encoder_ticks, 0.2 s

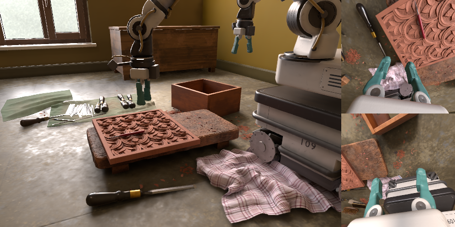R joints -29 30 1 95 -1 55 30, 441 42 347, 0 0 -100, 0 -100 0, 72. L joints 54 41 -6 97 6 42 -17, 287 555 251, 0 0 -100, 72 -70 0, 32. Torso joints 24. Camera -360 810 457, 83 -44 -35, -47 -88 -1
1714,2385,2058,3133,2042,2674,2393,72,2662,2519,1978,3147,2114,2531,1853,32,24

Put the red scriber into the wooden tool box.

1714,2385,2058,3133,2042,2674,2393,72,2626,2597,1957,3064,2146,2534,1971,19,24
